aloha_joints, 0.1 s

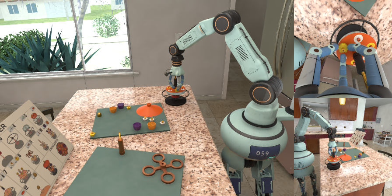R joints 132 33 95 5 55 39, -364 -390 1041, -1 1 -100, -99 -11 1, 27, tips 0 -22 147, 19 11 145, -17 10 146. Torso joints 302. Base. Camera 962 -527 1590, -91 -4 -42, -2 100 -6
[2.312, 0.580, 1.666, 0.080, 0.965, 0.672, 0.19, 0.000, -0.022, 0.147, 0.019, 0.011, 0.145, -0.017, 0.010, 0.146, 0.302, 0.000, 0.000, 0.000]

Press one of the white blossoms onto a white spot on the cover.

[2.312, 0.575, 1.661, 0.079, 0.974, 0.673, 0.23, 0.000, -0.025, 0.147, 0.021, 0.012, 0.146, -0.021, 0.013, 0.147, 0.302, 0.000, 0.000, 0.000]
